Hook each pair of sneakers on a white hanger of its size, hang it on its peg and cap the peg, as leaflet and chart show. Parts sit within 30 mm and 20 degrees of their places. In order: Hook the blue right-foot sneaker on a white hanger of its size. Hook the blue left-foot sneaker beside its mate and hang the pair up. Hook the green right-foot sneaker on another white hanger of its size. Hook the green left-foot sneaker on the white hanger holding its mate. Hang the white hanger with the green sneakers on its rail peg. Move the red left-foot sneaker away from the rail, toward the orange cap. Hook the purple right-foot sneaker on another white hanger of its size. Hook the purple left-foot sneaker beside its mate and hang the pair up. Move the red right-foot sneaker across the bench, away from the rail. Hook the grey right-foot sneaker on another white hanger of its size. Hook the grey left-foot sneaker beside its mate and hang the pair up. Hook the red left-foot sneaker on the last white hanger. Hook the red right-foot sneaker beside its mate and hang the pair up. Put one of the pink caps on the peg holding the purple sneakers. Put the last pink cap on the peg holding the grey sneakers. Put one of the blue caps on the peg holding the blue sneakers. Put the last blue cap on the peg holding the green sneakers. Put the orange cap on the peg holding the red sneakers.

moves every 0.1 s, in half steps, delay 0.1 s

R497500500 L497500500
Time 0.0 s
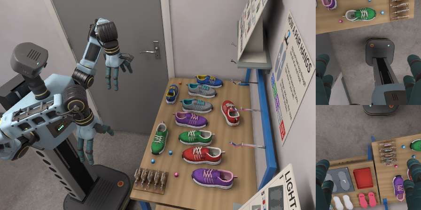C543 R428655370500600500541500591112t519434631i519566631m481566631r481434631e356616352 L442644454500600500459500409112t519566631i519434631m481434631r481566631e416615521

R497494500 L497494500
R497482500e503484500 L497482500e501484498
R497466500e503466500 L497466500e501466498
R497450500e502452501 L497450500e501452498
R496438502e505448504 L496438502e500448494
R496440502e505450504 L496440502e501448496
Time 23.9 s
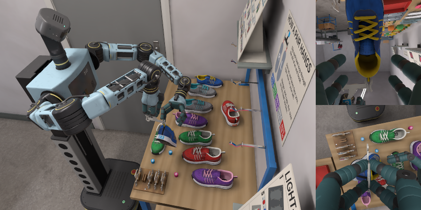C543 R475669419493600506542497591000t519495630i519507631m481507630r481495630e419615367 L495697434462527412590490458066t519541631i519459631m481459631r481541631e464659535

R469498466500508500500e471498470 L520514635522518456500t500509500i500491500m500490500r500509500
R475498471500510500500 L520516637522520456500
R478498473500510500500 L520518637523522457500m500495500r500506500
R478500476500510500500 L520520637523524457500
R480500478500508500500 L518522636525526458500
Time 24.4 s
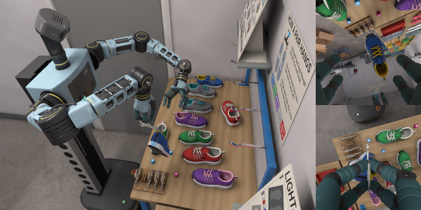C543 R469669411494600507549496587000t519495630i519507631m481507630r481495630e412615360 L500700464465552422577469444083t519550631i519451631m481450631r481549631e460650550

R480500478500508500500 L515522636525526461500
R481498479500508500500 L514524635525528461500
R481498479500508500500 L514526635527530462500
R481498479500508500500 L514526635527532465500
R481500479500508500500 L517526635528532466500e482484524
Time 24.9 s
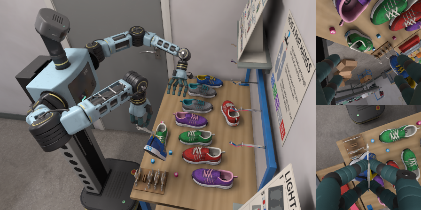C543 R465669407495600508554496584000t519495630i519507631m481507630r481495630e407616355 L505706495471575440553460425084t519550631i519450631m481450631r481551631e453646561

R481500479500508500500 L515528634527534468500
R481498479501508498500 L514528635529534469500
R480498478503506500500 L512532634530536471500
R478498476502506501500 L511532632532536472500
R475498474500506500500 L511534632530538473500
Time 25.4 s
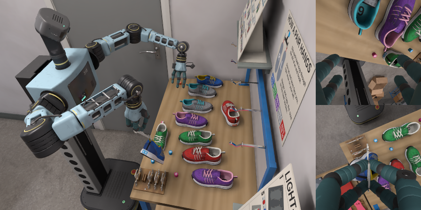C543 R461669402496599509559495580000t519495630i519507631m481507630r481495630e402617351 L509713526480591463522468408084t519550631i519450631m481450631r481551631e448644567

R474498472500506500500 L511534630531538476500
R472498471500506500500e469504484 L507536619531536479500
R472498471 L504538606528532482500e491500511
R468498470 L502538591526528485500
R466498469500502500500 L499536575523524488500
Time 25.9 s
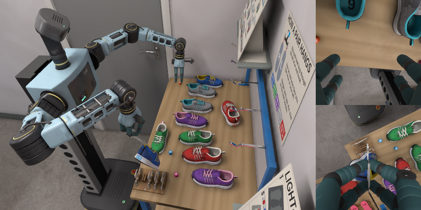C543 R456669396496599510563495578000t519495630i519507631m481507630r481495630e395619347 L512722554490599488492487401084t519550631i519450631m481450631r481551631e444645571

R468500470 L496532554518518491500
R471500473 L493526533512512495500
R477498481 L493518518
R482498487 L495512509
hold
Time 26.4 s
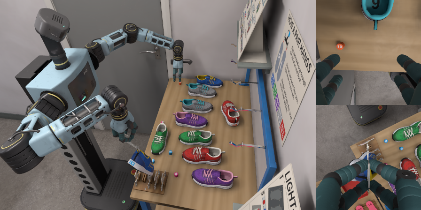C543 R450669390497599510563494577000t519495630i519507631m481507630r481495630e387622343 L511729566494600501479500402084t519550631i519450631m481450631r481551631e443646572

Rt500522488i500462469m500463468 L497502500
hold
hold
hold
hold
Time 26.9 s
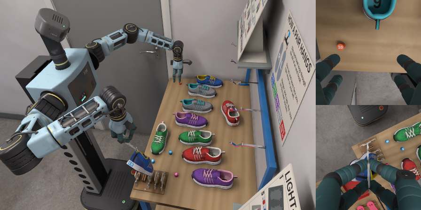C543 R449669390496599510563495577000t519494631i519507631m481507630r481494630e387622342 L511730566495600501479500402084t519550631i519450631m481450631r481551631e443646572

hold
hold
hold
L497498497
B503501500
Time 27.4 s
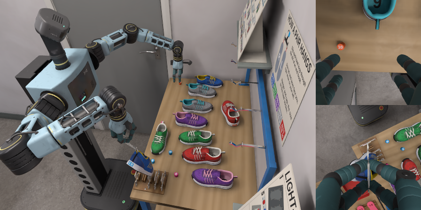C543 R449669390496599510563495577000t519494631i519507631m481507630r481494630e387622342 L511730566495600501479500402084t519550631i519450631m481450631r481551631e443646572

B510505500
B520510500
B531515499
B540519499
B546522499
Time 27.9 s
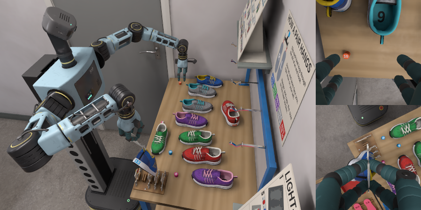C543 R459669391496599510564494577000t519494631i519507631m481507630r481494630e396622344 L522729568495600501478500402084t519550631i519450631m481450631r481551631e452646574

B549524500
B549525500
B548524499
B544521499
L496496499 B537517499
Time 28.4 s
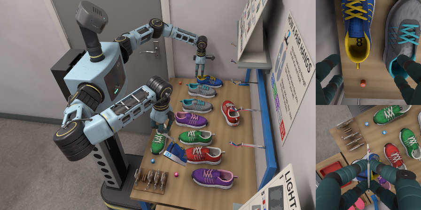C543 R489669398496599510564495577000t519494631i519506631m481507630r481494630e424622350 L552730574495600501478500402084t519550631i519450631m481450631r481551631e481646580

B528513500
R491498495 B518509500
hold
hold
hold
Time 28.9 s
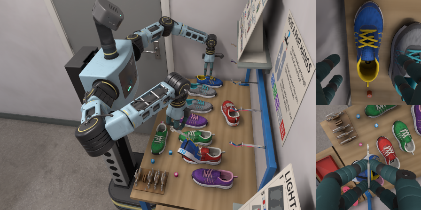C543 R501669400496599510564495577000t519494631i519506631m481507630r481494630e437623353 L564730576495600501478500402084t519550631i519450631m481450631r481551631e495646583

hold
hold
hold
hold
hold
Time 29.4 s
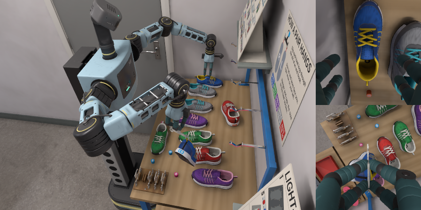C543 R501670400496599510564495577000t519494631i519506631m481506630r481494630e438622353 L564730576494600501478500402084t519550631i519450631m481450631r481551631e495646582

hold
hold
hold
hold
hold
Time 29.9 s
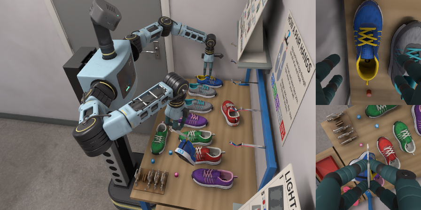C543 R500669400496599510564495577000t519494631i519506631m481506630r481494630e438622353 L564730576495600501478500402084t519550631i519450631m481450631r481551631e495646582

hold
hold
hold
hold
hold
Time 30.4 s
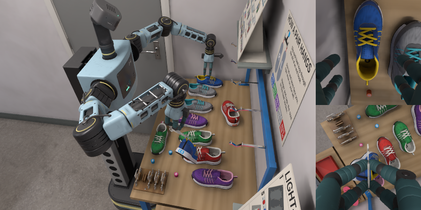C543 R500669400496599510564495577000t519494631i519506631m481506630r481494630e438622353 L563730576495600501478500402084t519550631i519450631m481450631r481551631e495646582

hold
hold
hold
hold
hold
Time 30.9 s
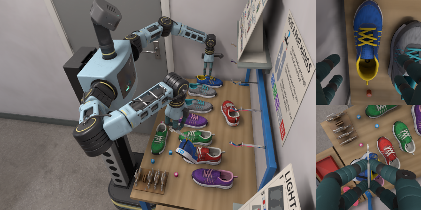C543 R500669400496599510564495577000t519494631i519506631m481506630r481494630e438622353 L564730576495600501478500402084t519550631i519450631m481450631r481551631e495646582

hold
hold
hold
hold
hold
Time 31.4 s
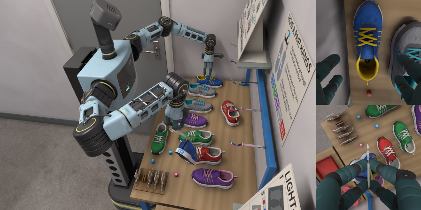C543 R500669400496599510564495577000t519494631i519506631m481506630r481494630e438622353 L564730576495600501478500402084t519550631i519450631m481450631r481551631e495646582

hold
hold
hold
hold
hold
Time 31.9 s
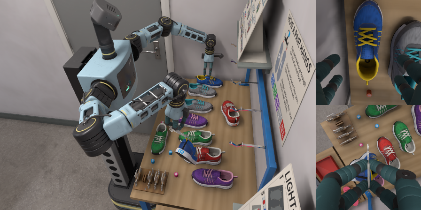C543 R500669400496599510564495577000t519494631i519506631m481506630r481494630e438622353 L564730576495600501478500402084t519550631i519450631m481450631r481551631e495646582

L494504500
Rt500523487i500463470m500463470r500535472 L492512501
L486528504502500504500
L478540507502500510500
L471552509504500514500
L468560507503500515500
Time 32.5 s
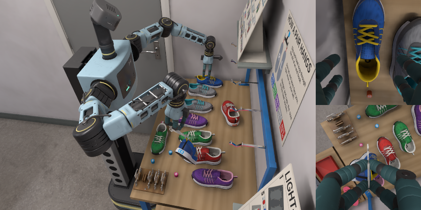C543 R500669400496599510564495577000t519494631i519507631m481507630r481494630e438622353 L561734577492600502478500402084t519550631i519450631m481450631r481551631e496648582

L471564507504500514500
L475562505504500511500
L482552503502500507500
L489542501t500494500i500506500m500505500r500494500
L493528502
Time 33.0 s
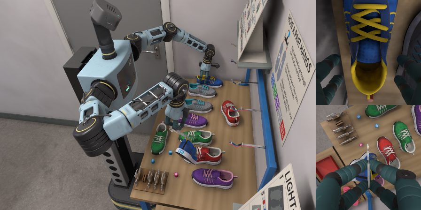C543 R500669400496599510564495577000t519494631i519507631m481507630r481494630e438622353 L556748578482598504478500402084t519550631i519450631m481450631r481551631e500654577

L494518500t500494500i500506500m500505500r500494500
L496508499t500498500i500502500m500502500r500498500
Lt500492500i500512500m500512500r500488500
Lt500498500i500502500m500501500r500498500
Lt500492500i500511500m500511500r500489500
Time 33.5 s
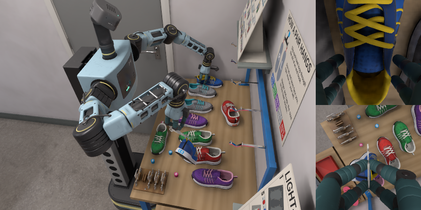C543 R500669400496599510564495577000t519494631i519507631m481507630r481494630e438622353 L555753579481598504478500402068t519542631i519458631m481457631r481543631e501656575

Lt500495500i500505500m500505500r500495500
Lt500488500i500512500m500512500r500488500
Lt500488500i500499500m500512500r500496500
Lt500499500i500502500m500506500r500498500
Lt500489498i500521496m500519496r500482496
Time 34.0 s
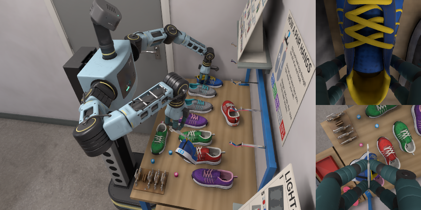C543 R500669400496599510564495577000t519494631i519507631m481507630r481494630e438622353 L555753578482598504478500402053t519533631i519464631m481466631r481534631e501656575

Lt500479494i500538488m500534488r500465489
Lt500471490i500545481m500542481r500457481
hold
Li500539482m500537483r500461482
Lt500479493i500535484m500533485r500464484
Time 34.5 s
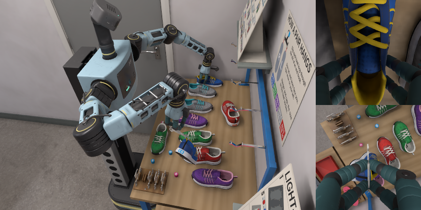C543 R500669400496599510564495577000t519494631i519507631m481507630r481494630e438622353 L555753579482598504478500402036t519526629i519474630m481475630r481526630e501656575

hold
L497498500500500500500r500467485
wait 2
L498486499
L497472497500498500500
L492450494498490506500
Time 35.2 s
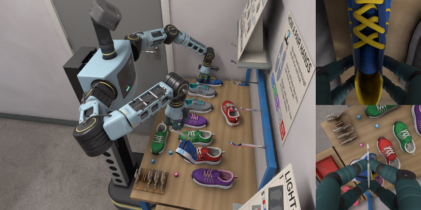C543 R500669400496599510564495577000t519494631i519507631m481507630r481494630e438622353 L555752579481598504478500402030t518523629i519477629m481478629r481523629e501656575

L486430486495480512500
L479410466492468519500
L469400444491458526500
L460398424491452532500
L454400409494452535500e499468504
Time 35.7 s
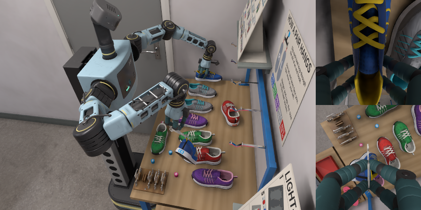C543 R500669400496599510564495577000t519494631i519507631m481507630r481494630e438622353 L552737573472596496496495400030t518523629i519477629m481478629r481523629e498650579

L451406400496454536500
L449412394499456538500
L447420389500458540500
L447424387503458539500
L444428384506460539500
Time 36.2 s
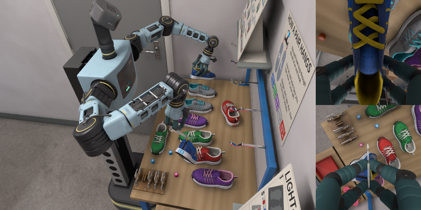C543 R500669400496599510564495577000t519494631i519507631m481507630r481494630e438622353 L541717551452586481532497405030t518523629i519477629m481478629r481523629e497644581

L445430382508462541500e514486483
L443432381509464542500e520486480
L443436381510464540500e521486478
L442438380512466542500
L440440379513468540500
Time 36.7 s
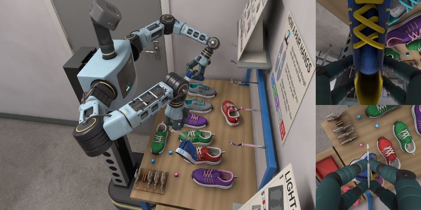C543 R500669400496599510564495577000t519494631i519507631m481507630r481494630e438622353 L529701525436571470556517419030t518523629i519477629m481478629r481523629e500641578

L440444376515470541500
L440446376516470543500
L440448376518470541500e531492461
L440450376519472542500e531490458
L440452373519472542500e534488448
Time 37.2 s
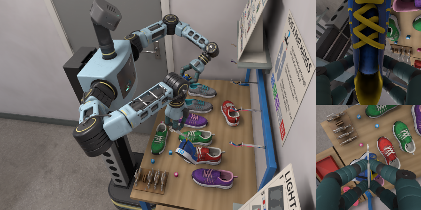C543 R500669400496599510564495577000t519494631i519507631m481507630r481494630e438622353 L516689497425553461564545437030t518523629i519477629m481478629r481523629e505640572

L440456373519474542500
L440458373520474541500
L440460373522476542500
L438462372522476542500
L438466372522478542500
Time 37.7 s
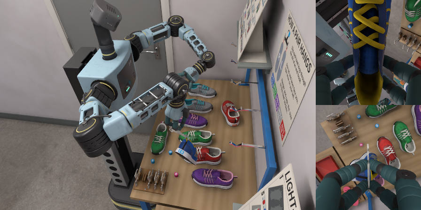C543 R500669399496599510564495577000t519494631i519507631m481507630r481494630e438623353 L503679469419536454555573459030t518523629i519477629m481478629r481523629e513638559

L438470372523478543500e527504415
L440472370523480543500
L443478370523480543500
L444484374522482545500
L449492384522484542500
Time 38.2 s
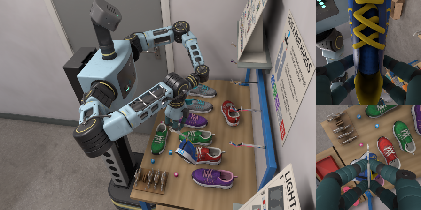C543 R500669399496599510564495577000t519494631i519507631m481507630r481494630e438623353 L489672439417518447532593481030t518523629i519477629m481478629r481523629e518639540

L456500397519486540500
L466508416517488533500
L476514435514490527500
L487516457509492521500
L492514475505494512500
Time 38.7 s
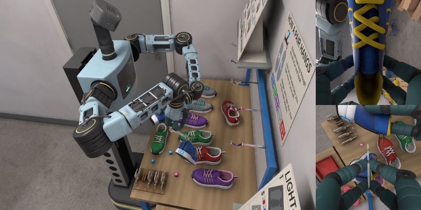C543 R500669399496599510564495577000t519494631i519507631m481507630r481494630e438623353 L481672417419503442506600497030t518523629i519477629m481478629r481523629e519647522

L495508488502496507500
L497502497
L496500502502498501500
hold
hold
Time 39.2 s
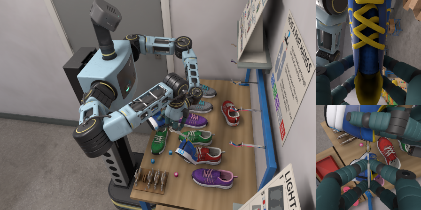C543 R500669399496599510564495577000t519494631i519507631m481507630r481494630e438623353 L480674413420500439500600500030t518523629i519477629m481478629r481523629e518650519

L500500503
L500502503503500500500
L500504503504502498500
hold
L497504503
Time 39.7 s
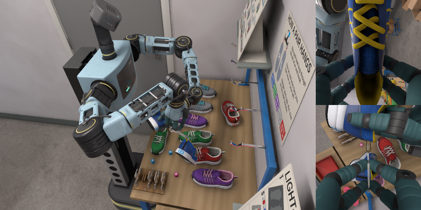C543 R500669399496599510564495577000t519494631i519507631m481507630r481494630e438623353 L480675413420501439500600502030t518523629i519477629m481478629r481523629e518650519

hold
L497502503
hold
hold
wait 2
L499498504
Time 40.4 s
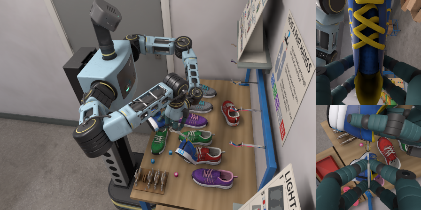C543 R500669399496599510564495577000t519494631i519507631m481507630r481494630e438623353 L480676413420502440501600502030t518523629i519477629m481478629r481523629e518650519

L499500507
hold
hold
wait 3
L497498503501502498500
hold
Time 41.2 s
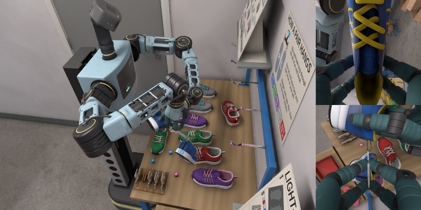C543 R500669399496599510564495577000t519494631i519507631m481507630r481494630e438623353 L480676414420502440501600502030t518523629i519477629m481478629r481523629e518650519

Ri500463471r500535471
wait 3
L497500503
L497502503
L497504503
L499506502
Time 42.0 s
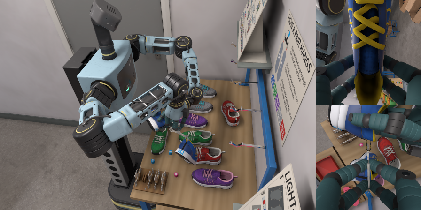C543 R500669399496599510564495577000t519494631i519507631m481507630r481494630e438623353 L480676414420503441502600503030t518523629i519477629m481478629r481523629e518649519

L499506502
L499506502
L499506502
hold
hold
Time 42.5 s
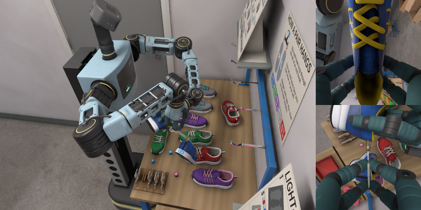C543 R500669399496599510564495577000t519494631i519507631m481507630r481494630e438623353 L480678413420503441501600503030t518523629i519477629m481478629r481523629e518650518

hold
L497502503498498499500
L497508503
L499514504
L499516504
L499516504
